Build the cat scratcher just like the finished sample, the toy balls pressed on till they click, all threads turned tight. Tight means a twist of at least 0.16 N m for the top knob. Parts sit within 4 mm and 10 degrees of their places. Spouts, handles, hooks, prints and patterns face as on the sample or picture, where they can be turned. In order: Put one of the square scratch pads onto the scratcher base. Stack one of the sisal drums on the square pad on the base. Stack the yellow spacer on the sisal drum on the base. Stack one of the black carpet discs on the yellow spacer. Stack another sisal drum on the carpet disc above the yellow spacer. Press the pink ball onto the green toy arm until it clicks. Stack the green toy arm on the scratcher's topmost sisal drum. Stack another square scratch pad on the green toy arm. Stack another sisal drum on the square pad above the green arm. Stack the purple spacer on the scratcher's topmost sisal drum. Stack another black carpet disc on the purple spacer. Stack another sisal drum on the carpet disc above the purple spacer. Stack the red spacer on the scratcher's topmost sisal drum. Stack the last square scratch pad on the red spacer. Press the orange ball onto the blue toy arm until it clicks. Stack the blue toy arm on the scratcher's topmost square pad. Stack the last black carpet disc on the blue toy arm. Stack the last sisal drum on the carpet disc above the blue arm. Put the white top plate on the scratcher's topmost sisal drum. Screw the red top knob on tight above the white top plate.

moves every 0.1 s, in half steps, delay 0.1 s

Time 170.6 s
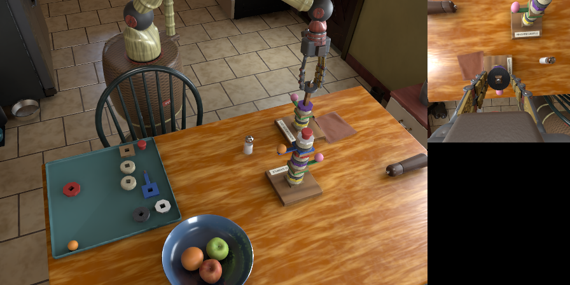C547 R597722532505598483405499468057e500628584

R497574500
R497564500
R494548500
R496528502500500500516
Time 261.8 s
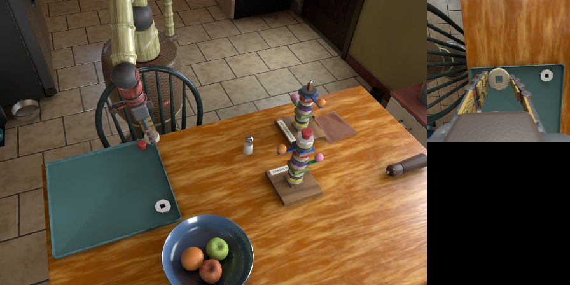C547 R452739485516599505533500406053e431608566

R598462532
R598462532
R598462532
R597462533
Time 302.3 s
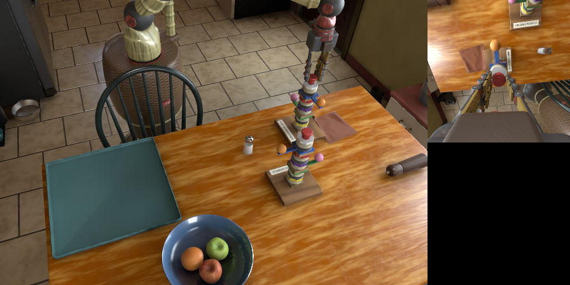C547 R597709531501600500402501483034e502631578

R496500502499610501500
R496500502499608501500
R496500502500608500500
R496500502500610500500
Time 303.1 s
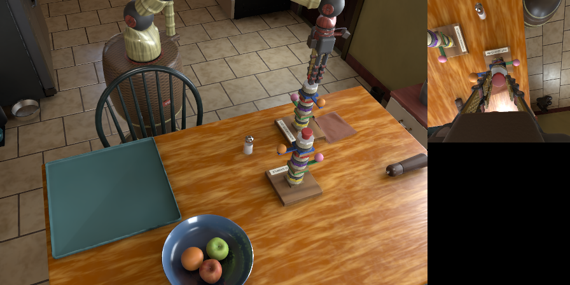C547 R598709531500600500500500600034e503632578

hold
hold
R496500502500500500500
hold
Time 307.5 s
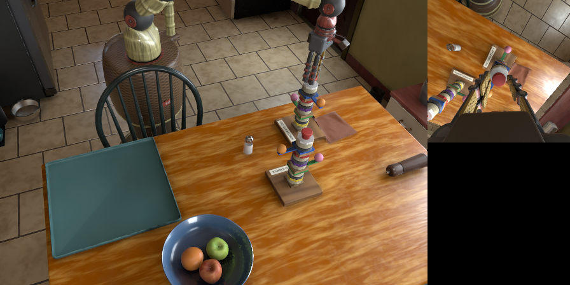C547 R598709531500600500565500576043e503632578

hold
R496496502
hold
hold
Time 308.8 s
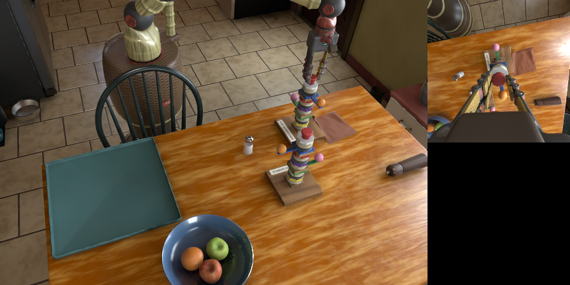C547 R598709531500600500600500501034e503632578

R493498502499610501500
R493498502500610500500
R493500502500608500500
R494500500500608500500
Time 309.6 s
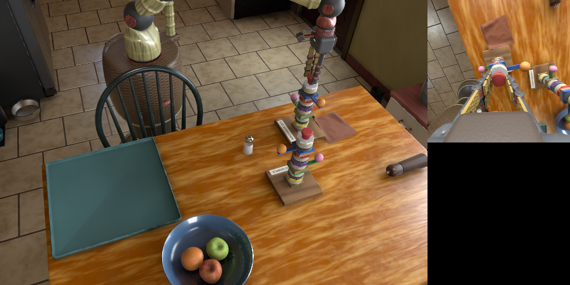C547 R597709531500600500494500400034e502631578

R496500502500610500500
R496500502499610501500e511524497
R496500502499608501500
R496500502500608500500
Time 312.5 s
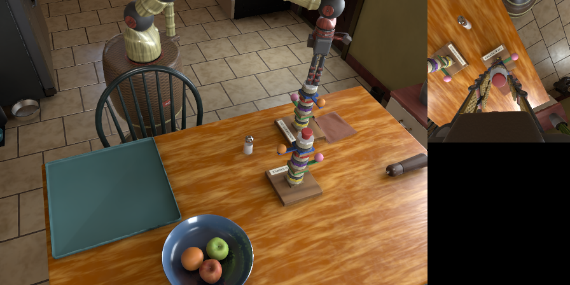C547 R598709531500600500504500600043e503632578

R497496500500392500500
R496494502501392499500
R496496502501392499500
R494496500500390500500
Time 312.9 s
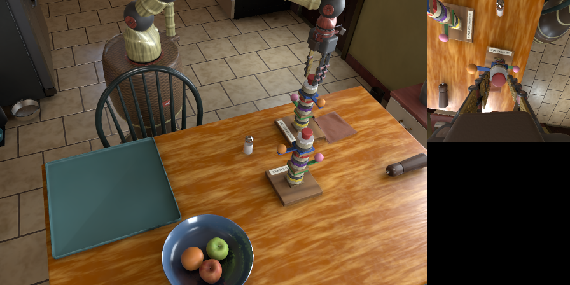C547 R598709531500600500439500579043e503632578

R494496500500390500500
R496496502500392500500
R496496502500392500500
R496496502500390500500
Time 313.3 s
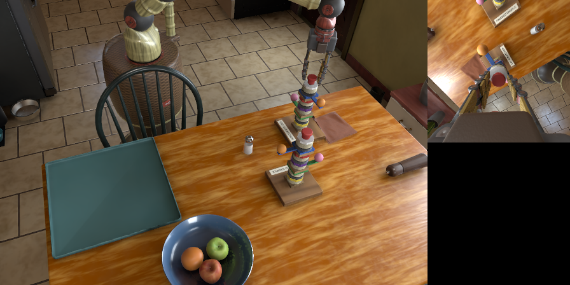C547 R597709531500600500400500509043e502632578

R494496500500390500500
R494496500501392501500
R496496499501392501500
R497496500501392499500
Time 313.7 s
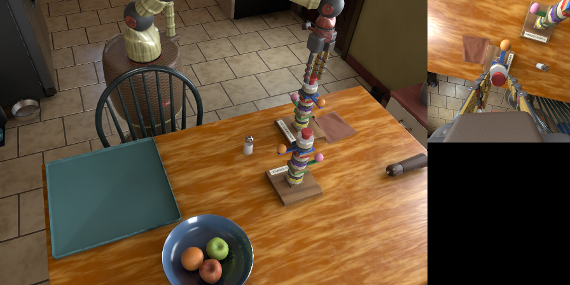C547 R597709531500600499426500433043e502632578

R497496500501392499500
R494494500500390500500
R494496500500390500500
R497496500500392500500
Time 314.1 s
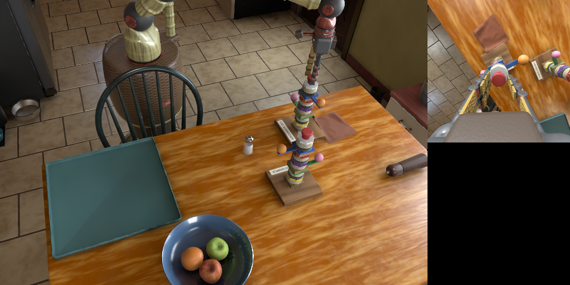C547 R597709531500600500510500400043e502632578

R497496500500392500500
R497496500501392499500
R496496502501392499500
R494496500500390500500
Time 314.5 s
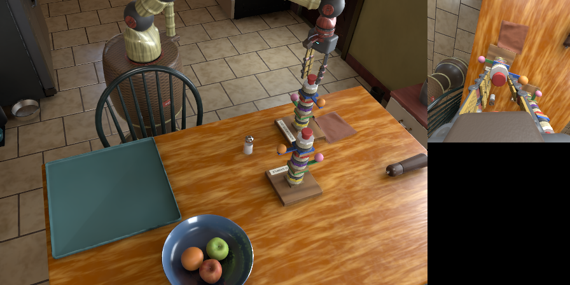C547 R597709531500600500573500431043e502632578

R497496500500390500500
R499496501500392500500
R497496500501392499500
R496494502501392499500
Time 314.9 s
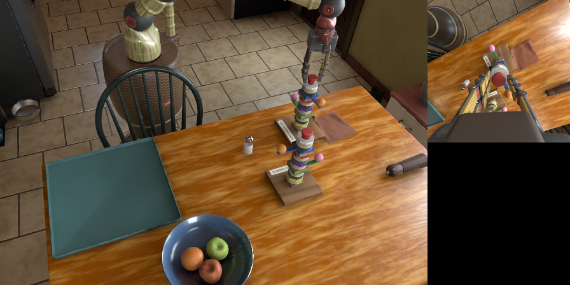C547 R597709531500600500600500506043e503632578

R496494502500392500500
R496496502500416500500
R497498500500458500500
hold
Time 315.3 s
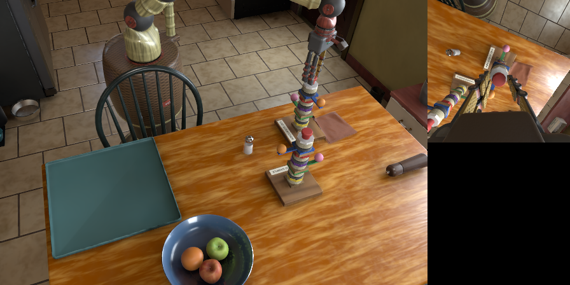C547 R597709531500600500569500573043e503632578

hold
R496494502501502499488
hold
R496496502500500500500
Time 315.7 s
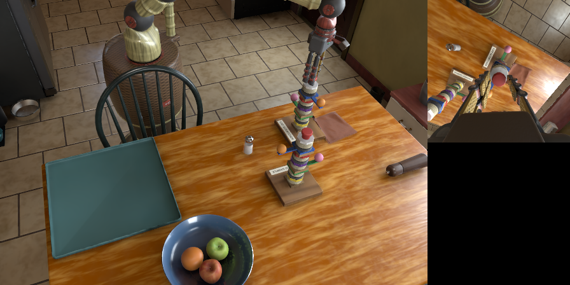C547 R598709531500600500565500576043e503632578

hold
hold
hold
R496496499500524500500
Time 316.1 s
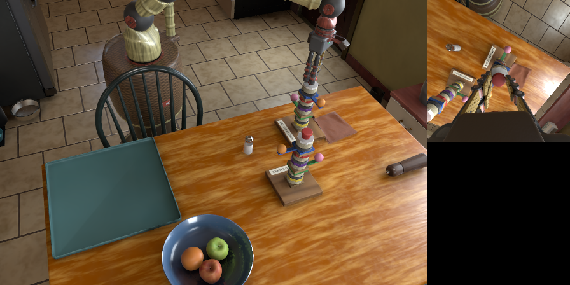C547 R598709531500600500565500576034e503633578

R496498499499568499500
R494498500499600499500
R494498500500608500500
R494498500500608500500
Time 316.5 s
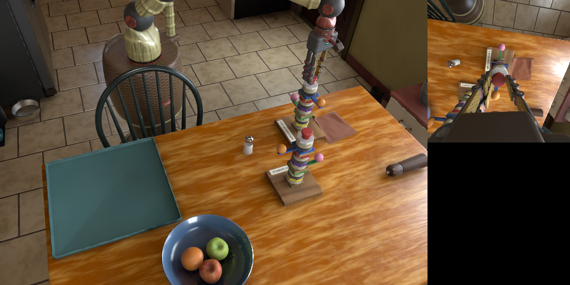C547 R598709531501600500595499532034e502632578

R494498500499610501500
R494498500499610501500
R494500500500608500500
R494500500500608500500
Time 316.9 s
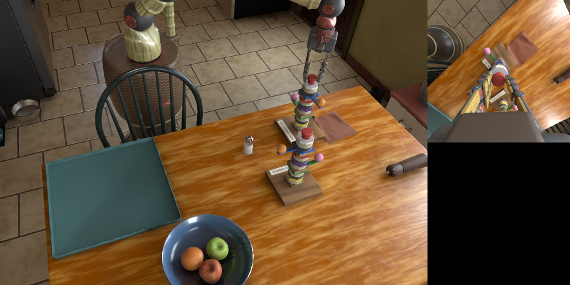C547 R598709531501600499588499452034e502632578

R494500500500610500500
R493500502500610500500
R493500502500608500500
R493500502500608503500
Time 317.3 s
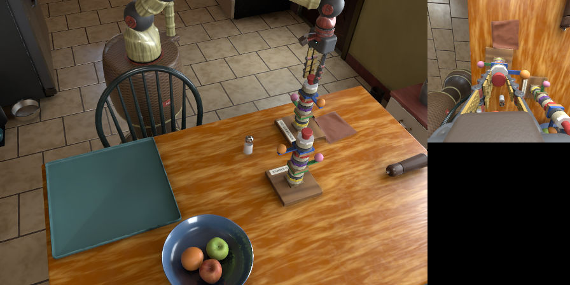C547 R598709531501600500534499406034e502632578

R493500502500610503500
R493500502500610500500
R493500502500608500500
R494500503499608501500
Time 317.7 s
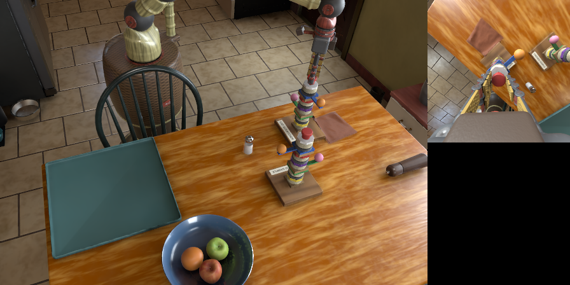C547 R597709531501600500446500416034e502632578

R494500503499610501500
R494500503500610500500
R496500502500608500500
R496500502500608500500
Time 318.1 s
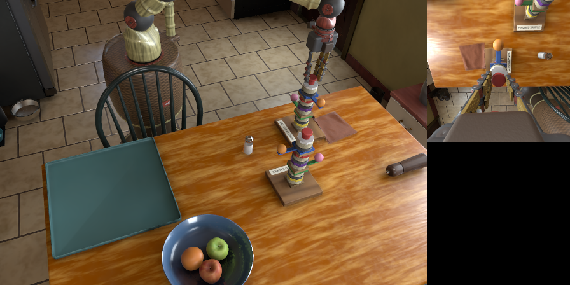C547 R597709531501600499401500483034e502632578

R496500502500610500500
R496500502500610500500
R496500502500608500500
R496500502500608500500
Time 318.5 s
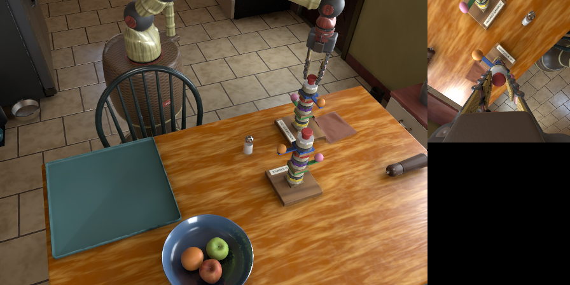C547 R597709531500600500420501561034e502632578

R496500502500610500500
R497500500500610500500
R497500500499608501500
R497500500499584501500
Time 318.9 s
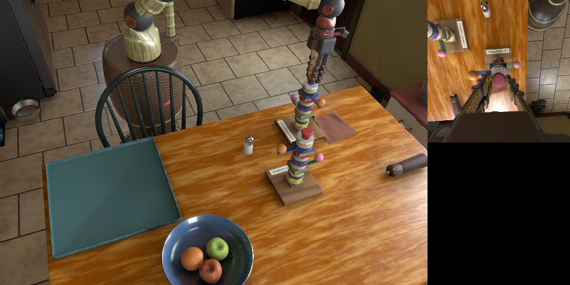C547 R598709531501600500480500598034e502632578

R497500500500542500500
hold
hold
R496500502500498500510
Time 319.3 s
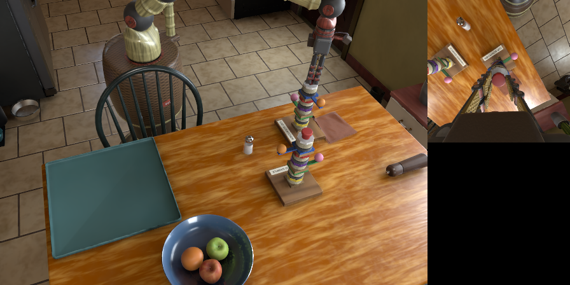C547 R598709531500600500519500598034e503633578

R496500502499498499509
hold
hold
R497498500
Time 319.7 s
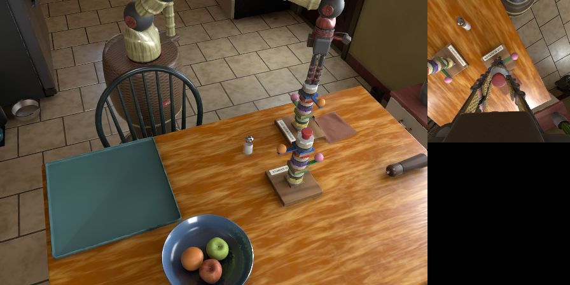C547 R598710531500600500519500598043e503632578

R497494500500500500500
R496494502500492500500
R496496502500454500500
R496496502500416500500
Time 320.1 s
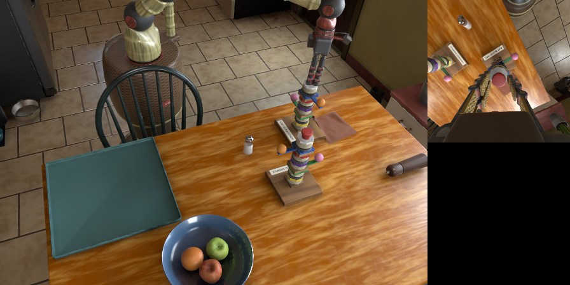C547 R598710531500600500504500600043e503632578

R496496502501398499500
R496496502501394499500
R494496500500392500500
R496496502500394500500
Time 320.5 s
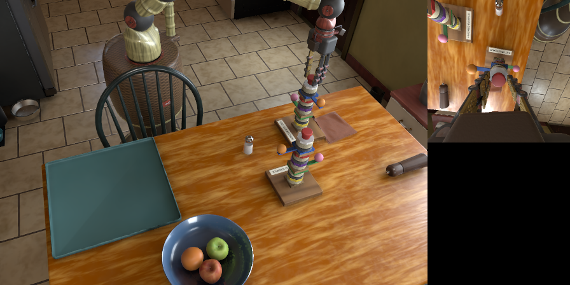C547 R597710531500600500432501573043e502632578

R496496502500394500500
R496496502500394500500
R496494502500394500500
R494494500501392501500
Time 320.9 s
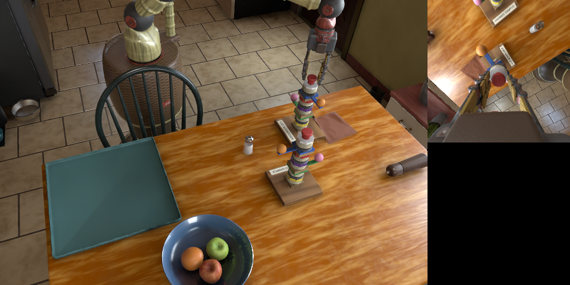C547 R597710531500600499401500512043e502632578

R494496500501392501500
R496498499501394499500
R497496500501394499500
R494494500500394500500
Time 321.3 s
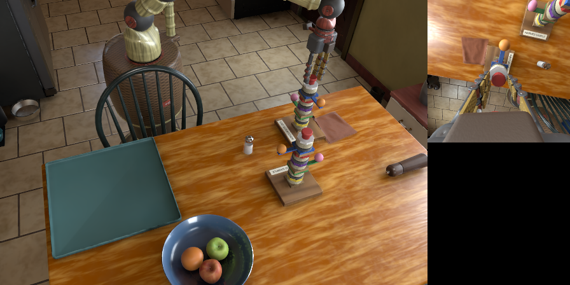C547 R597710531500600500423500437043e502632578

R496496502500394500500
R496496502500394500500
R497496500500394500500
R496496499501394499500
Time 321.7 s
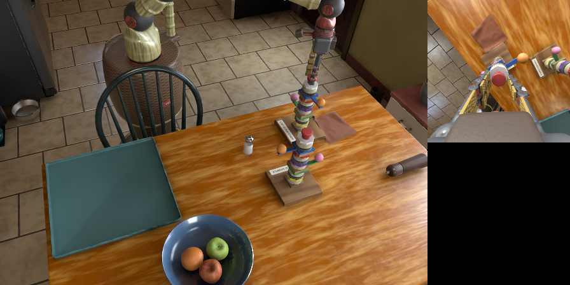C547 R597709531500600500492500400043e502632578

R496496499501392499500
R496496499500392500500
R496496502500394500500
R497496503500394500500
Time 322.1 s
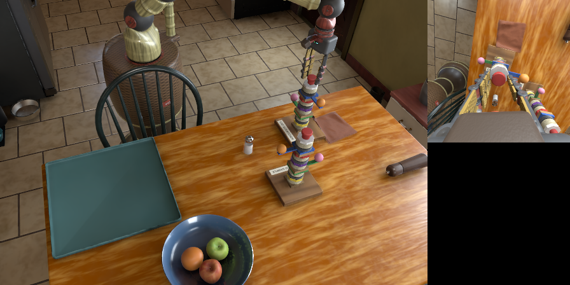C547 R597709530500600500567500425043e502632578

R497494500500394500500
R497496500501394499500
R497496500501394499500
R497496500500400500500
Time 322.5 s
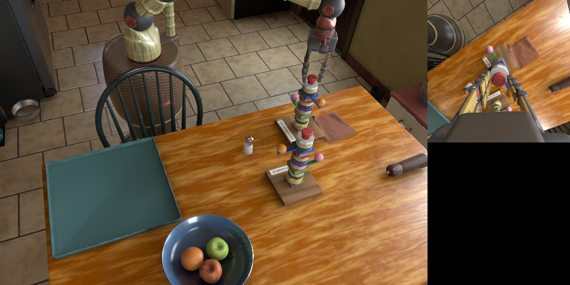C547 R597709531500600500600500496043e503632578

R496496502500438500500
R496496502
hold
R496496502500500500488
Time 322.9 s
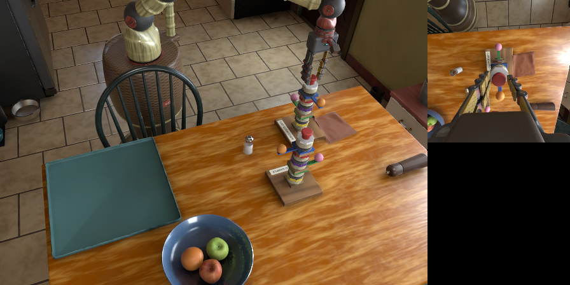C547 R597709531500600500594500533043e503633578

R496496502
hold
hold
hold
hold
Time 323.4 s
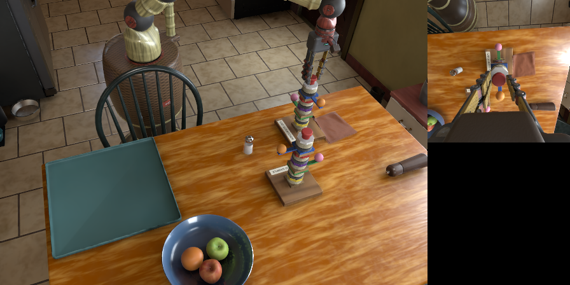C547 R598709531500600500594500533035e503633578

R494496500499508499500
R494496500499544499497
R494498500500584500497
R494498500500604500500
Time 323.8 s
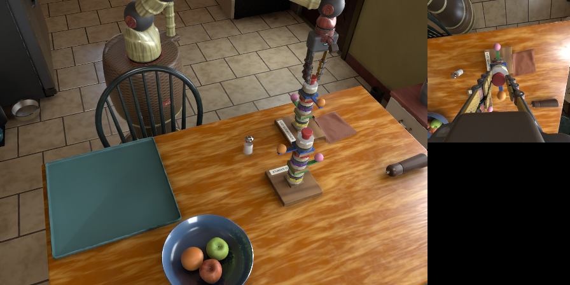C547 R598709531500600499598500520034e502632578

R494498500500608500500
R494498500500608500500
R494498500500608500500
R494498500500606500500
